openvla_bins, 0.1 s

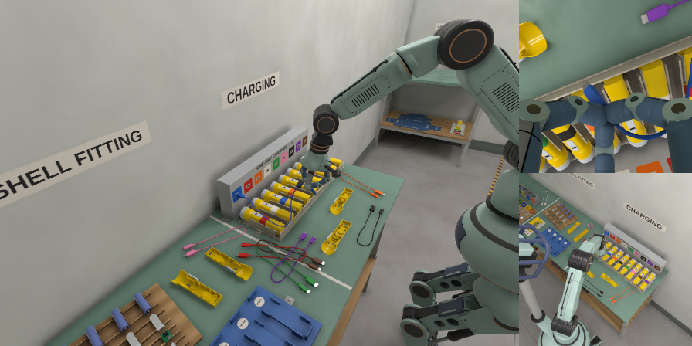R 175 50 934, -7 82 57, -100 -4 -6, 0, tips 0 -6 131, 8 4 132, -8 3 132. Base. Camera 679, -4 -85 -53

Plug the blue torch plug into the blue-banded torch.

118 123 132 132 130 152 0 128 128 128 128 128 128 128 128 128 128 128 128
